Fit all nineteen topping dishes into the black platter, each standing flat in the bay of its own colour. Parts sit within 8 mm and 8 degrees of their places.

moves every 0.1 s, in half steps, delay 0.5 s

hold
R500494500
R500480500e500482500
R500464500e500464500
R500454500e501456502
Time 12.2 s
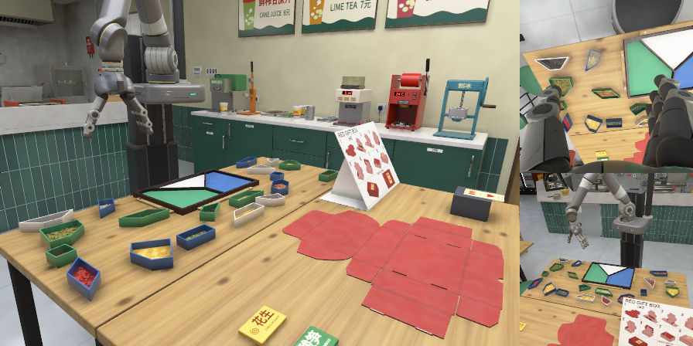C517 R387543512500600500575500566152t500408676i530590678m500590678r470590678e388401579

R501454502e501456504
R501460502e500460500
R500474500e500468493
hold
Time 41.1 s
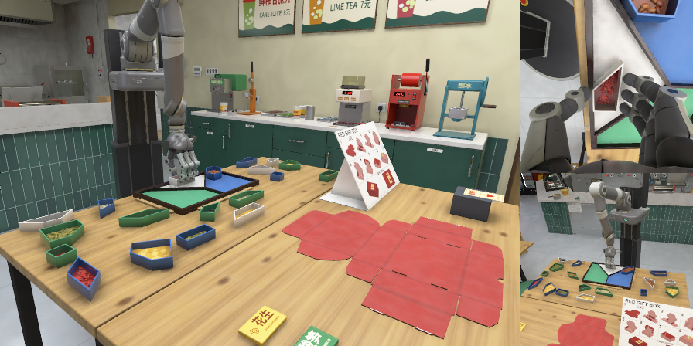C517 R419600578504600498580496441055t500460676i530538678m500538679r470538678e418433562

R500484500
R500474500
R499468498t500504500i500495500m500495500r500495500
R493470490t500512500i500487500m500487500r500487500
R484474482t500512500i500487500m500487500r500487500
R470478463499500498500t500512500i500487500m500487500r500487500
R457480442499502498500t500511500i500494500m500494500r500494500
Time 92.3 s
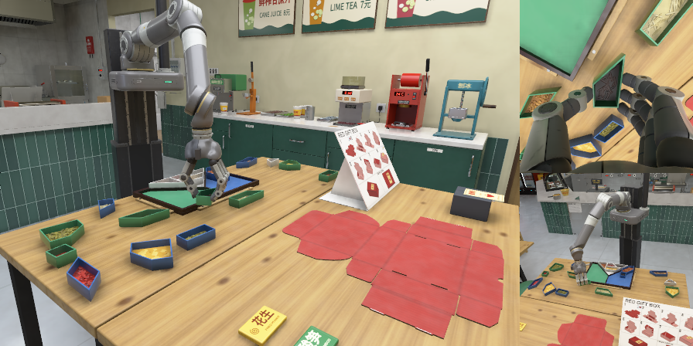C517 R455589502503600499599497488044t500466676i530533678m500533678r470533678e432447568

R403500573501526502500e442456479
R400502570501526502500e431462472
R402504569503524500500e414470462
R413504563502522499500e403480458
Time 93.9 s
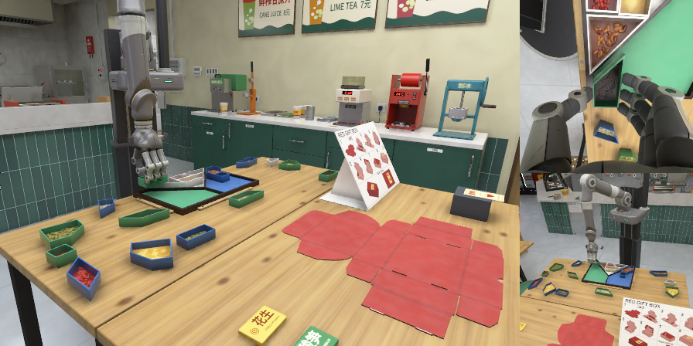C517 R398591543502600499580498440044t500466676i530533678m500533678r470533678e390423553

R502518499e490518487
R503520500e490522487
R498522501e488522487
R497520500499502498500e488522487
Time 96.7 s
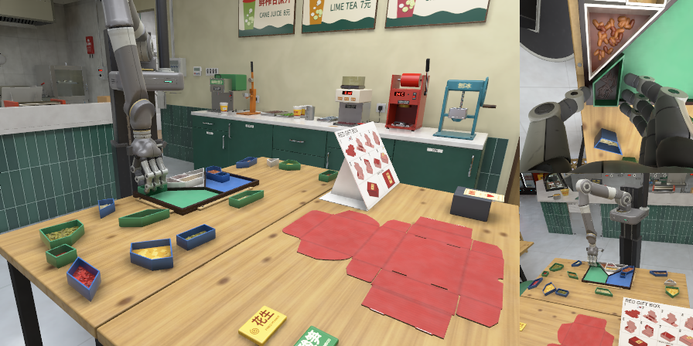C517 R397598544504600497580495440055t500460676i530538678m500538678r470538678e380431547

R500496500
hold
hold
B501500500
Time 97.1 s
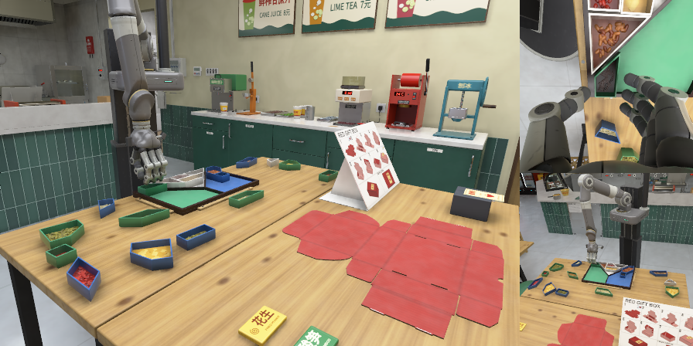C517 R396590544504600497580495440055t500460676i530538678m500538678r470538678e382423551

B507500500
B519500500
B532500500
B544500500
B553500500
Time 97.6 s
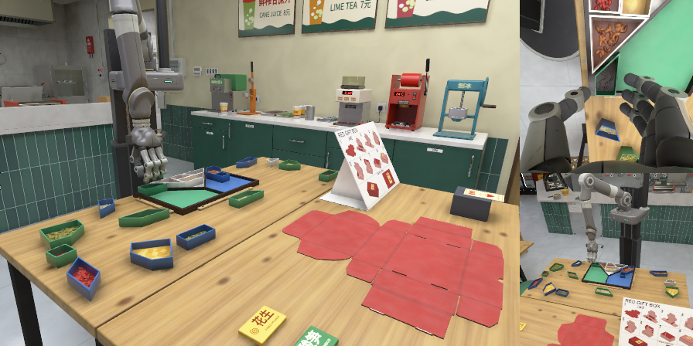C517 R396590544504600497580495440055t500460676i530538678m500538678r470538678e383422552

B559500500
B561500500
B561500500
B557500500
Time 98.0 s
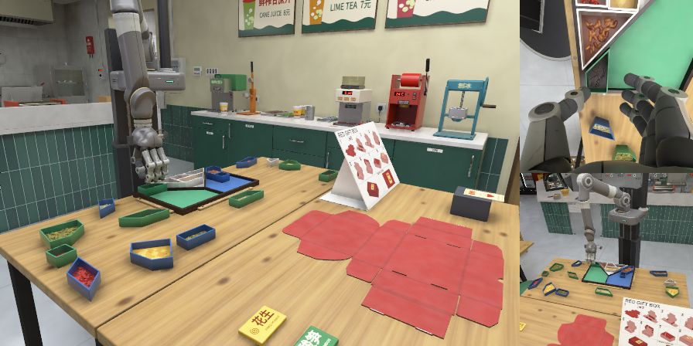C517 R402589536504600497580495440055t500460676i530538678m500538678r470538678e390422541

B549500500
B539500500
B528500500
B515500500
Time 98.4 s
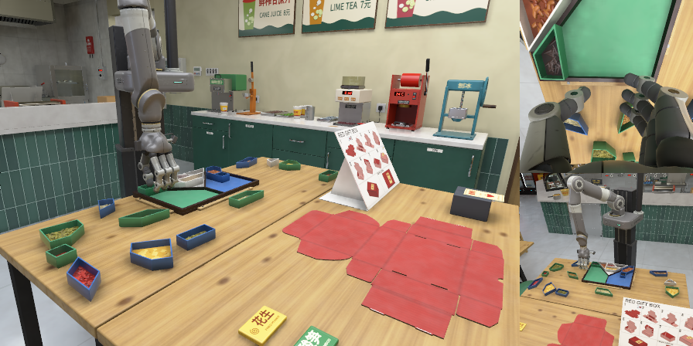C517 R417590514504600497580495440055t500460676i530538678m500538678r470538678e405422519

hold
hold
hold
hold
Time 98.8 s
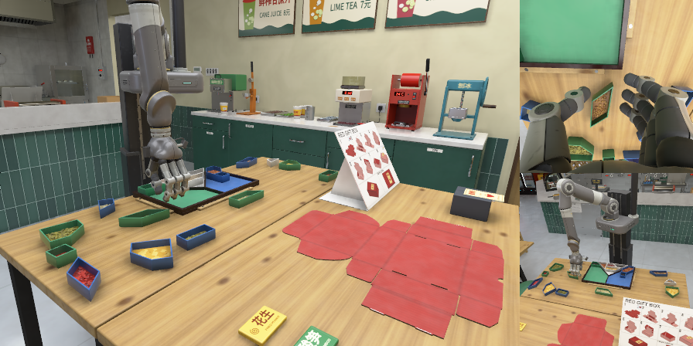C517 R428590497504600498580496440055t500460676i530538678m500538678r470538678e416422505

hold
hold
R499500498t500501500i500499500m500499500r500499500
R497498490500506500500t500509500i500491500m500491500r500490500
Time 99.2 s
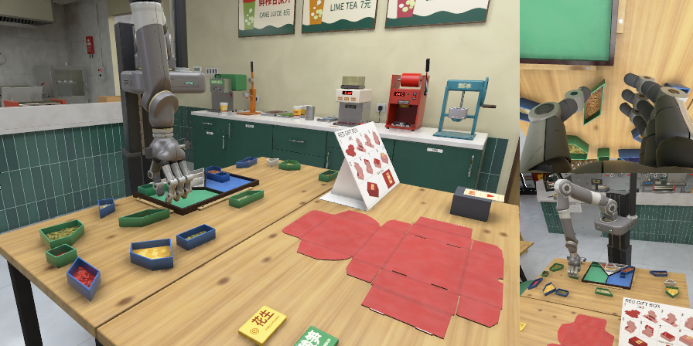C517 R429589496504600497580495440055t500460676i530538678m500538678r470538678e416422504

R495498476500512500500t500512500i500488500m500488500r500488500
R490498453500522500500t500512500i500488500m500488500r500488500
R484498429500532500500t500512500i500488500m500488500r500488500
R478498401500544500500t500502500i500499500m500499500r500498500
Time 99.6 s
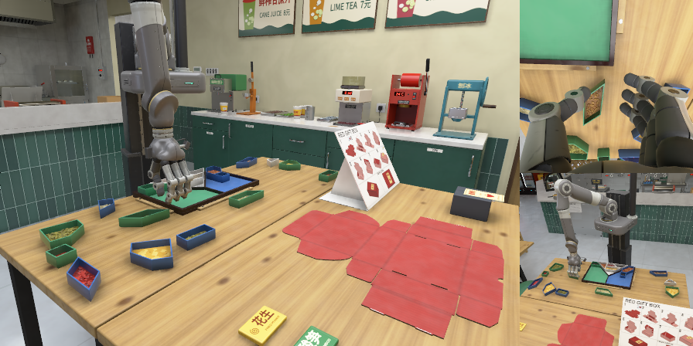C517 R429590496504600497580495440055t500460676i530538678m500538678r470538678e416422504

R473498380500554500500t500505498i500497499m500497499r500497499
R473498370500560500500t500502500i500499500m500499500r500499500
R471500369498560501500t500504499i500497499m500497499r500496499
R470500370497560500500t500506498i500496499m500496499r500495499
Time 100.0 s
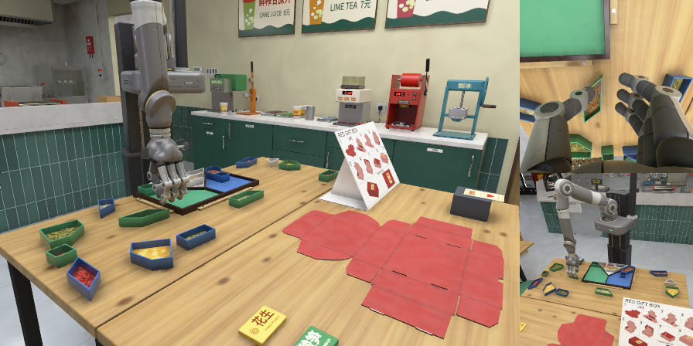C517 R427589488504600497571495430032t500471676i530526678m500526678r470526678e422423505

R470500370497560500500t500502500i500498500m500498500r500497500
R470500370498558501500i500501500m500501500r500501500
R472502373498558501500t500503500i500499500m500499500r500499500
R474504382496554501500t500498501i500501501m500501501r500500501
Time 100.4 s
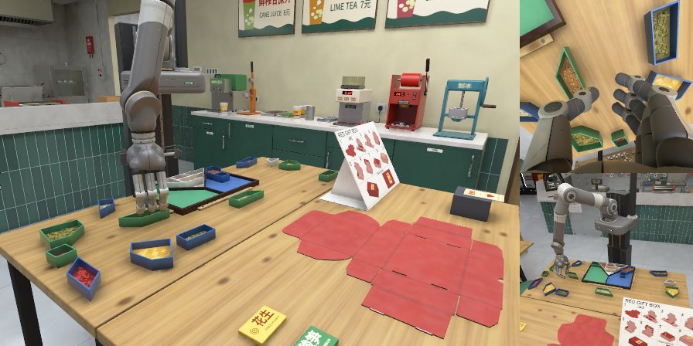C517 R422589466503600496542496409024t500475675i530523678m500523678r470522678e435430506

R474506392496550501500t500502500i500499500m500499500r500498500
R475508404497544500500t500500501i500498500m500498500r500500501
R479510416497538500500t500502500i500499500m500499500r500499500
R481514424494534499500t500500501i500498501m500499501r500501500
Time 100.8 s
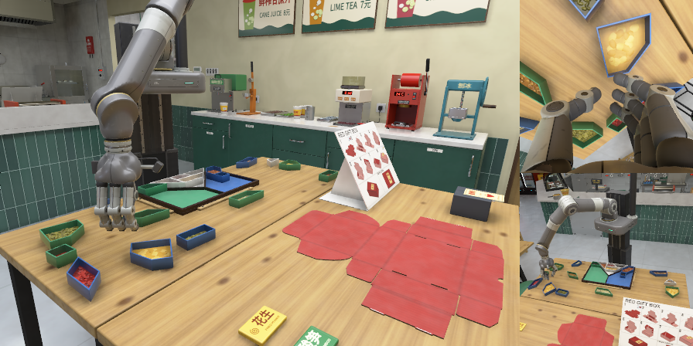C517 R415589433499600496492496400019t500479675i530521677m500521677r470519678e441453500

R484518439494528499500
R488524454497522500500i500499500m500499500
R492518473
hold
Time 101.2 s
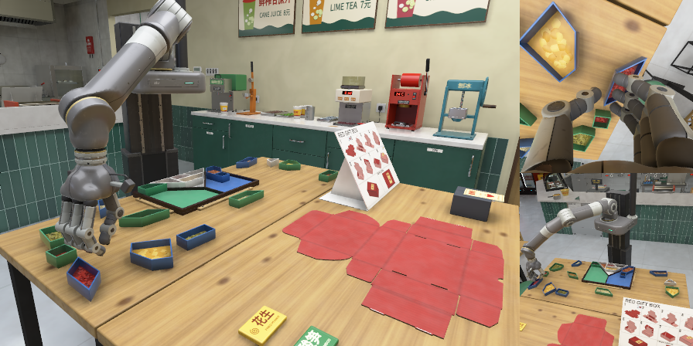C517 R410590413497600496461495408017t500480675i530520678m500520678r470518678e435468496

R499498496496500498500
Rr500499500
hold
hold
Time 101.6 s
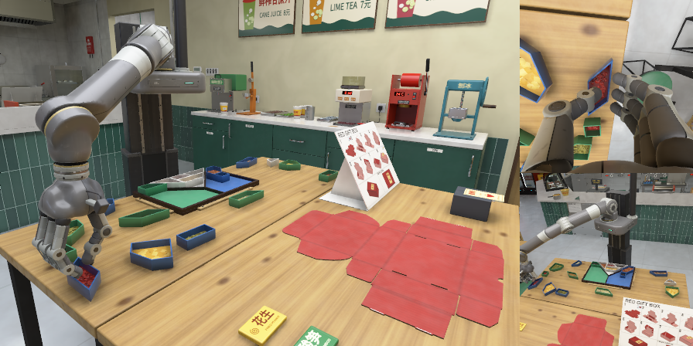C517 R407594399495600496441494420016t500480676i530518678m500519678r470519678e419487492

hold
R498508501
R498520501502500499500
R497530500
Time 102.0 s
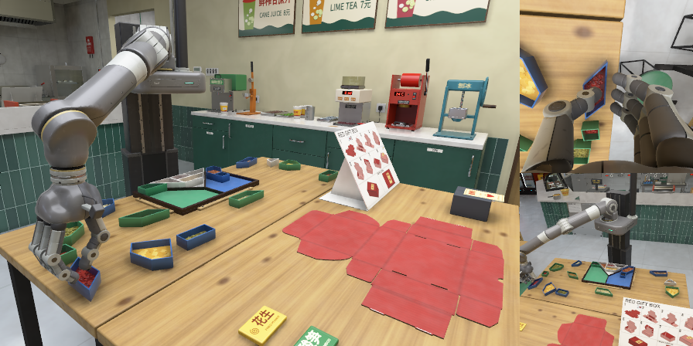C517 R407595398496600495440494420016t500480676i530518678m500519678r470519678e420486492

R497532500
R500526500
R500516500
R500508500
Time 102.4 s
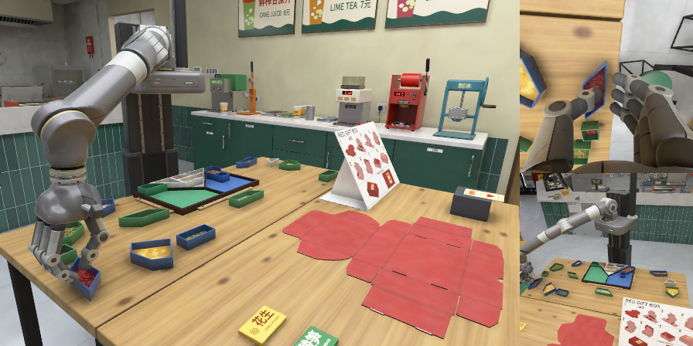C517 R407596398496600495441494420016t500480676i530518678m500519678r470518678e418489492

R500502500
hold
Rt500505500i500495500m500495500r500495500
hold
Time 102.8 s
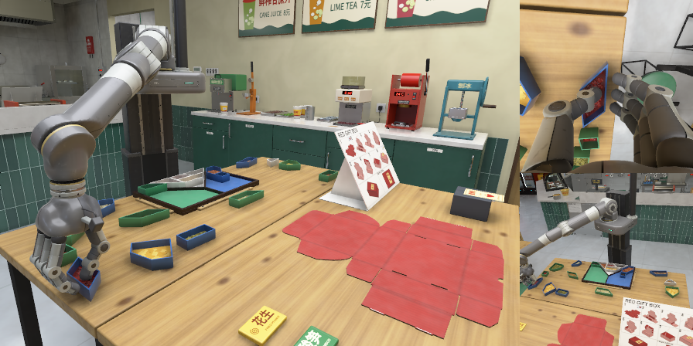C517 R407601398496600496440494420016t500480676i530518678m500519678r470518678e413494493

Rt500506500i500495500m500495500r500495500
Rt500506500i500495500m500495500r500495500
Rt500505500i500495500m500495500r500495500
R500500500t500506500i500495500m500495500r500495500
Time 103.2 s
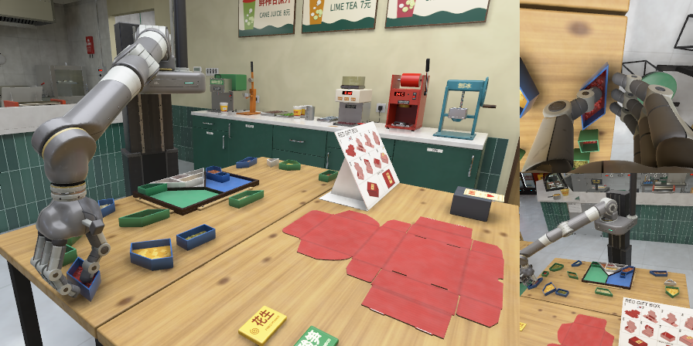C517 R407602398497600495440494420016t500480676i530518678m500519678r470518678e413495493

Rt500501500i500499500m500499500r500499500
Rt500507496i500497498m500497498r500497498
Rt500513493i500494497m500494497r500494497
Rt500517491i500491496m500492496r500491496
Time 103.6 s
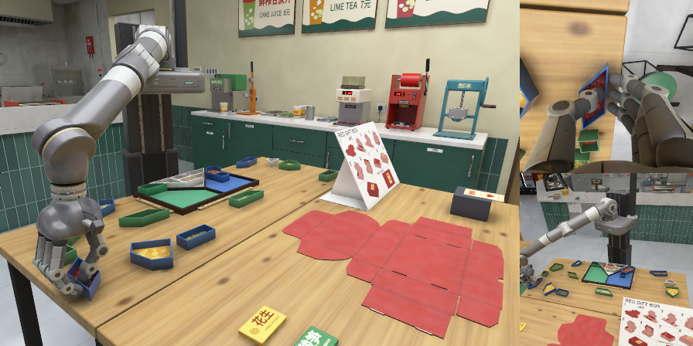C517 R407602398497600495440494420003t500486676i530512678m500512678r470512678e413495493

hold
R500492500
R500478500m500492497
R500458500
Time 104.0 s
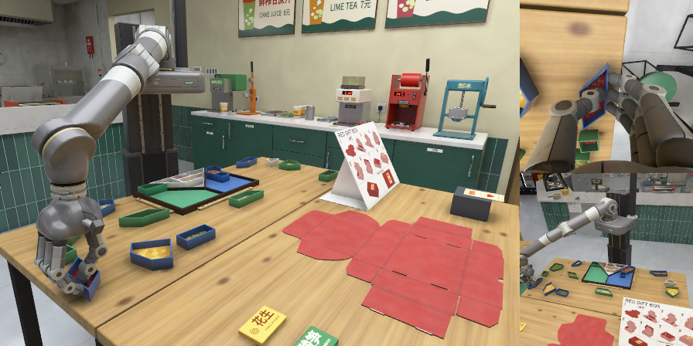C517 R407603398497600495440494420000t500488676i530510678m500510678r470510678e413495493

R501442502
R501440502e537452500
R501454502e524464502
R500472500e512482503
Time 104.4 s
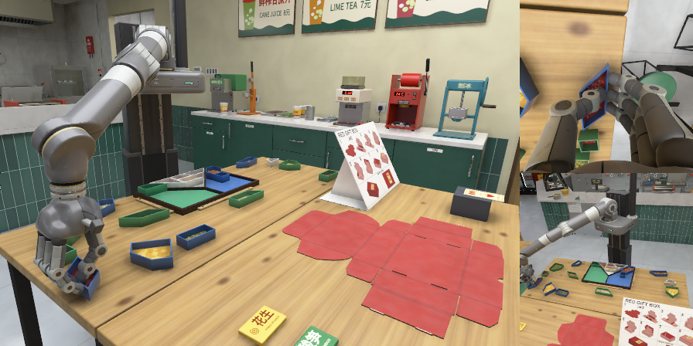C517 R407601398497600495440494420000t500489675i530510678m500510678r470510678e415493492

Re500494500
hold
R500498500
hold
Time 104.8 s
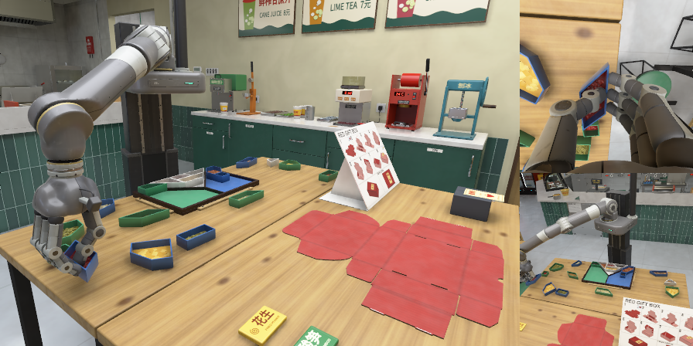C517 R407589398497600495440494420000t500489675i530510678m500510678r470510678e422482492

B496500500
B484500500
B468500500
B458500500
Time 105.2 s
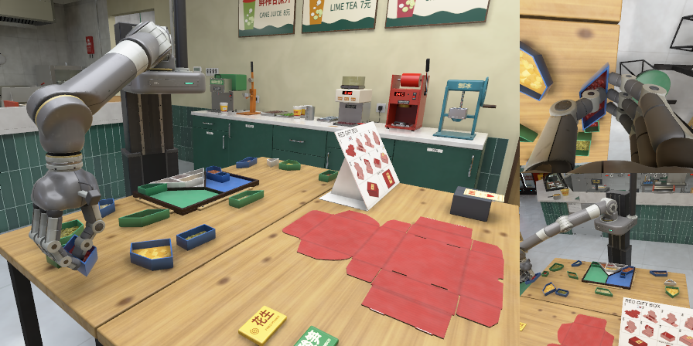C517 R407588398497600495440494420000t500489675i530510678m500510678r470510678e422481492

B456500500
B464500501
B479500501
hold
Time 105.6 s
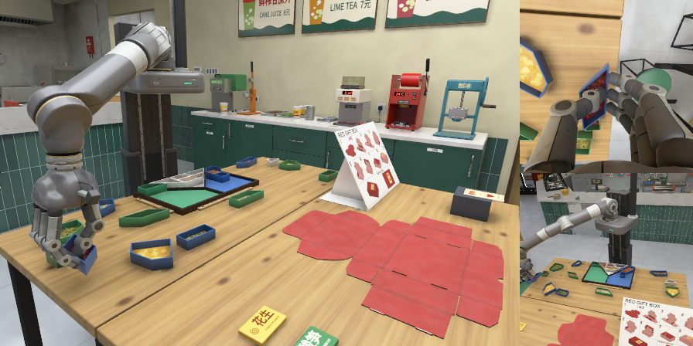C517 R403588403496600496441494420000t500489675i530510678m500510678r470510678e418481498

hold
hold
hold
hold
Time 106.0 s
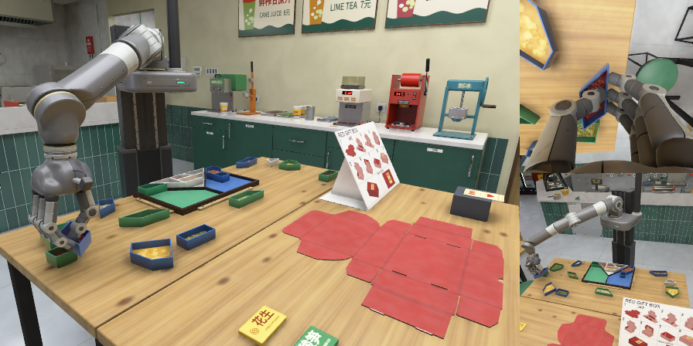C517 R394587417497600495441494420000t500489675i530510678m500510678r470510678e410481510

hold
hold
R503498510
R508498524
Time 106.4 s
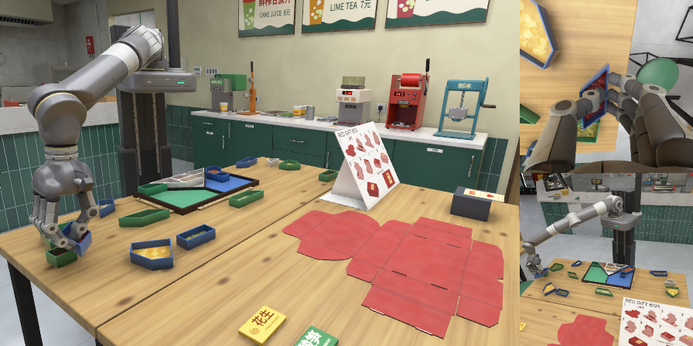C517 R395588417497600495441494420000t500489675i530510678m500510678r470510678e410481510

R521498544
R527500565
R533500583
R537500595
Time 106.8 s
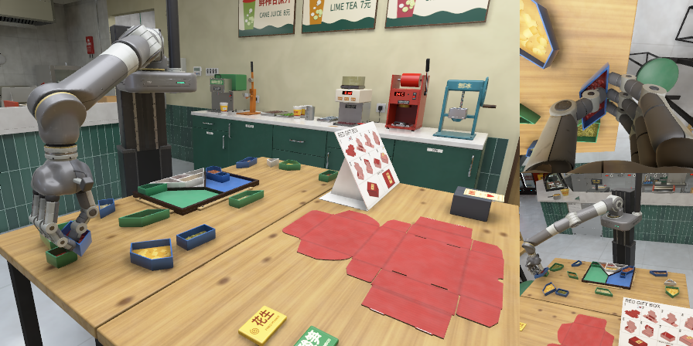C517 R395588417497600495441494420000t500489675i530510678m500510678r470510678e411480511

R542498606e576436545
R545498614e574438552
R547500620e565440553
R546500618t500515493r500490496e555444553
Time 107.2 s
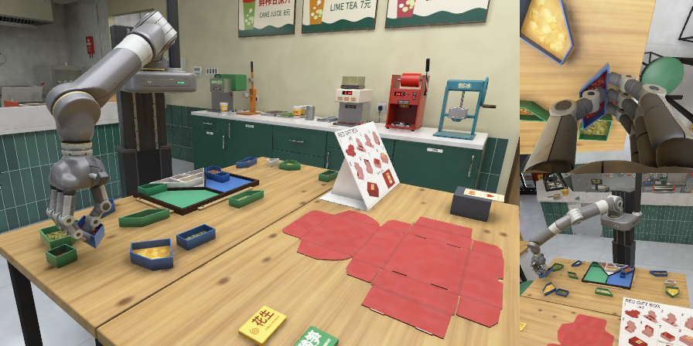C517 R400588430497600495441494420000t500489675i530510678m500510678r470510678e426468515

R546500618e548448554
R546500618e544450555
R546500618e539452556
R547502620e537458555
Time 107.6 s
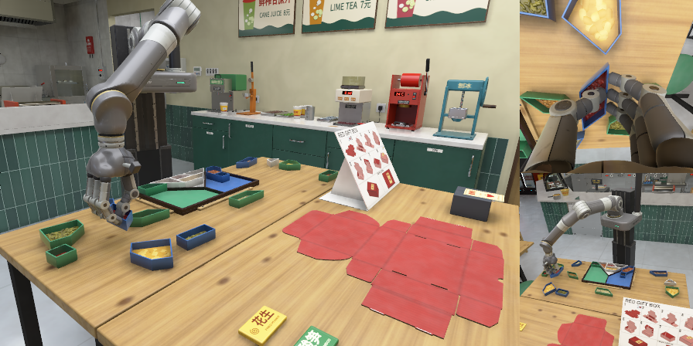C517 R410588455497600494441494420000t500489675i530510678m500510678r470510678e441453526

R546502618e531460554
R546500618e527462555
R546500618e525464556
R546500618e527470560
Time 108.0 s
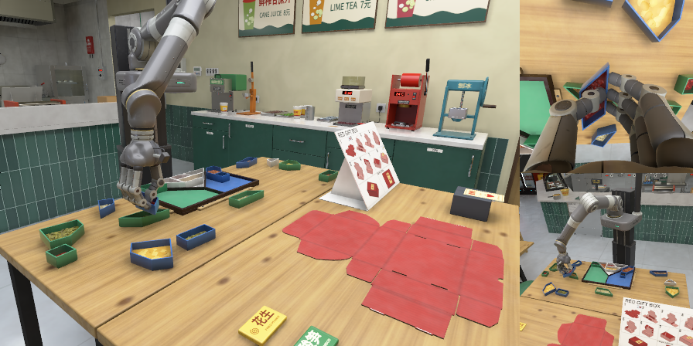C517 R420588481497600494441494420000t500489675i530510678m500510678r470509678e451441538

R546500618e531476564
R546502621e534482572
R545502619e538488584
R545500619502498499500e538492594
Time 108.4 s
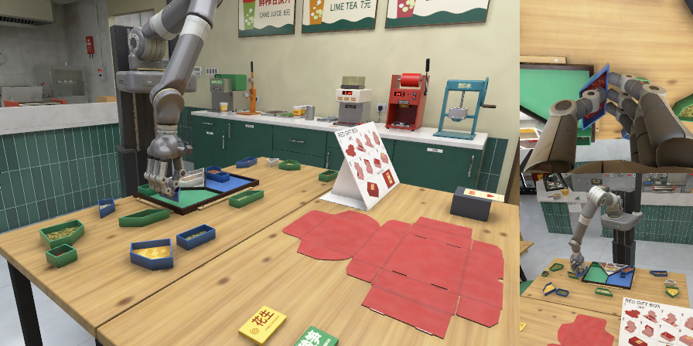C517 R430588507497600495441494420000t500489675i530510678m500510678r470509678e457432551

R547500620e534494602
R547504620e527494602
R542506609e519496591
R537506595
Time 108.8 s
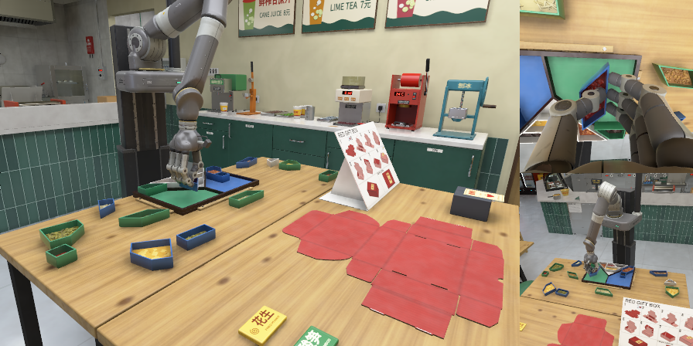C517 R440588533497600495441494420000t500489675i530510678m500510678r470509678e465428568

R528506574
R520510553
R510508530
hold
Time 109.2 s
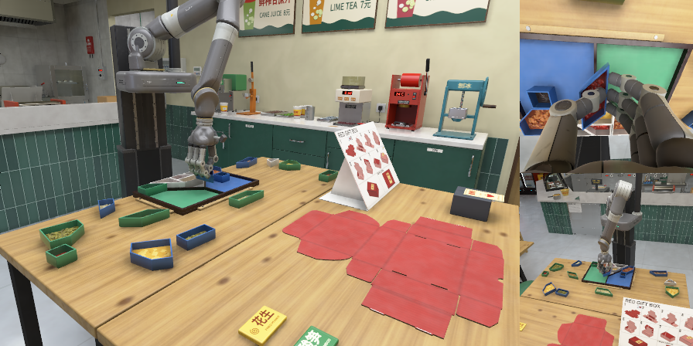C517 R450589558497600495441494419000t500489675i530510678m500510678r470509678e471427590

R501500502
hold
hold
hold
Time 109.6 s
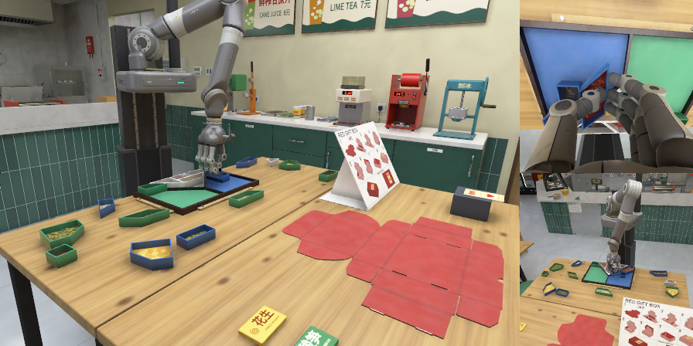C517 R455591571497600495441494419000t500489675i530510678m500510678r470509678e472428601

R500500497500498500500
R500502497
R500508497
R500514500
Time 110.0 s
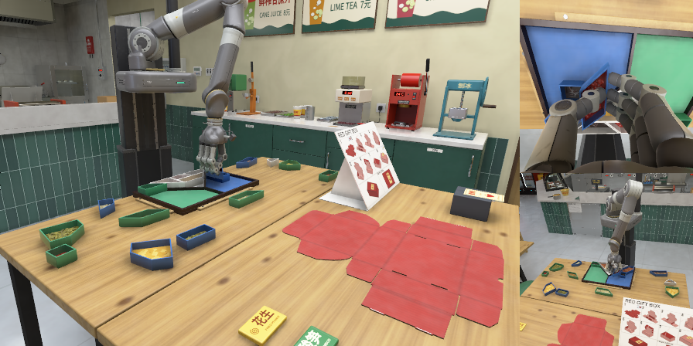C517 R455591571497600495441494419000t500489675i530510678m500510678r470509678e472428601

R501520502
R502520503
R502520503
R498520501
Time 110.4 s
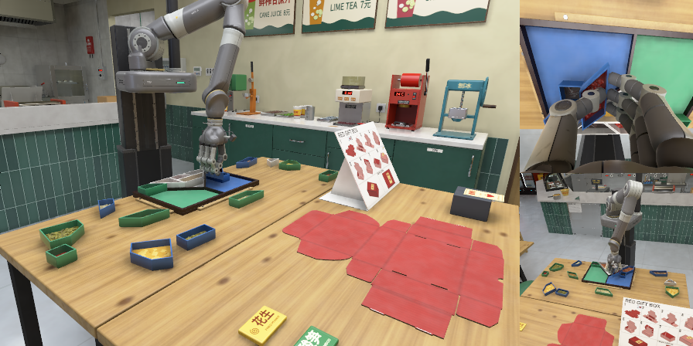C517 R455592571497600495442494419000t500489675i530510678m500510678r470509678e473429601

R495516504
R495512506
R496510505
R498508501
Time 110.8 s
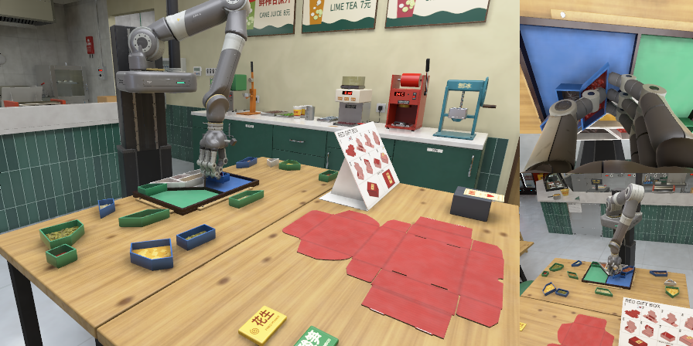C517 R456596571497600495442494419000t500489675i530510678m500510678r470509678e475434603

hold
R500500500
hold
hold
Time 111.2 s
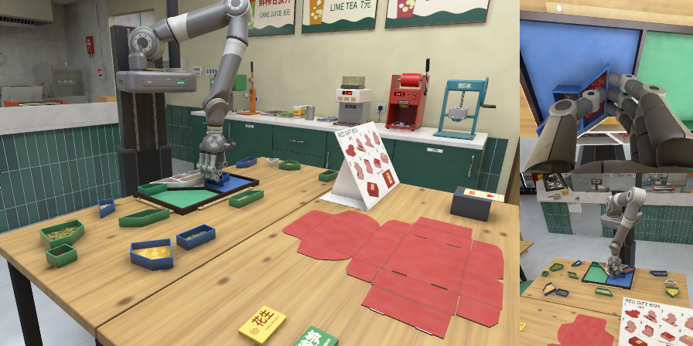C517 R455599572497600495442494419000t500489675i530510678m500510678r470509678e477438605

Rt500511495i500493497m500494498r500493497
Rt500504498i500498499m500498499r500498499
Rt500499500i500501500m500501500r500501500
Rt500498500i500502500m500502500r500502500
Rt500497500i500503500m500503500r500503500
Rt500496500i500504500m500504500r500504500
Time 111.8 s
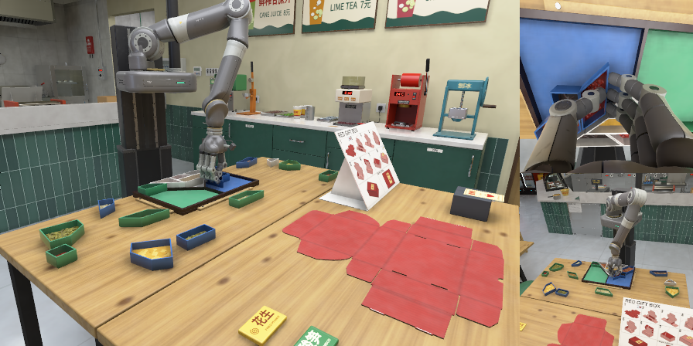C517 R455600572497600495442494419000t500489675i530510678m500510678r470509678e477439606

Rt500495500i500504500m500504500r500505500
Rm500504500
Ri500502500
hold
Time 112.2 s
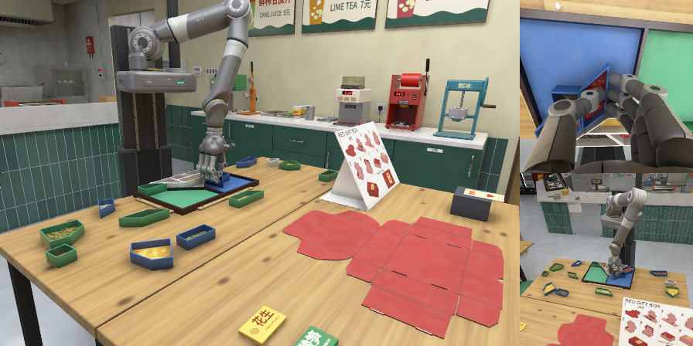C517 R455600572497600495442494419003t500486676i530512678m500512678r470512678e477439606

Rr500501500
hold
hold
R500494500
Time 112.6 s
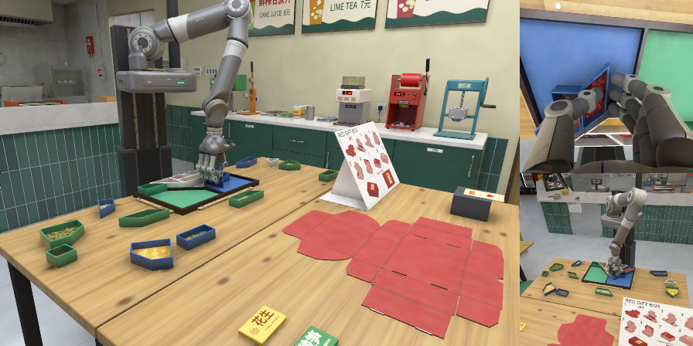C517 R455600572497600495442494419012t500481676i530516678m500517678r470516678e477439606

R500486500
R500474500
R496468498t500498500i500502500m500502500r500502500
R490470493
R481474484498502501500m500501500r500501500
R463476470498506501500e490482470
R445480457500510500500e494492455
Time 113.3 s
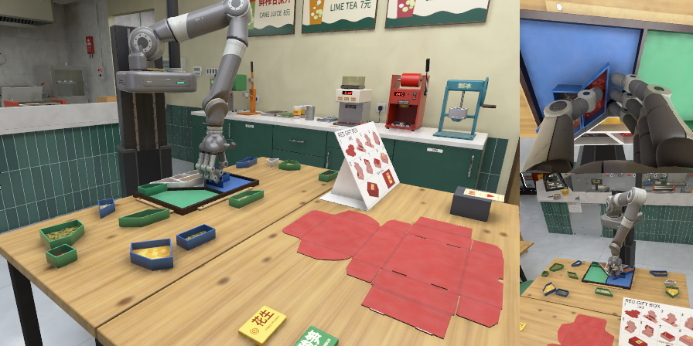C517 R455598572497600495442494419012t500481676i530517678m500517678r470517678e477437605

R423488438501512502500e502512446
R408496424501514502500e507530430
R403500421500516500500e504536412
R401500419500516500500
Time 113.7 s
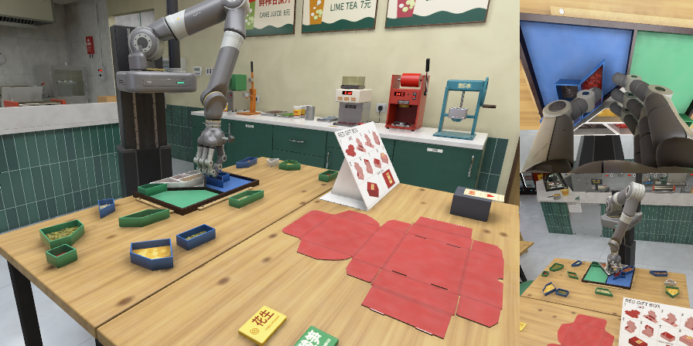C517 R452591570497600494441494419016t500480676i530518678m500518678r470518678e473429602

R400498420498516501500
R400498420498516501500
R403500421498514501500
R401500419498514501500e451522389
